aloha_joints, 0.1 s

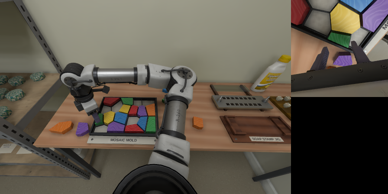R joints 13 99 -80 119 -77 93 -31, 516 309 60, -1 1 -100, -66 -75 0, 58. Torso joints 611. Base. Camera 250 15 501, 69 13 -71, 19 -98 0
[0.223, 1.728, -1.400, 2.081, -1.346, 1.631, -0.545, 0.52, 0.611, 0.000, 0.000, 0.000]

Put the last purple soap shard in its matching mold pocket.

[0.172, 1.713, -1.388, 2.072, -1.356, 1.654, -0.833, 0.51, 0.611, 0.000, 0.000, 0.000]
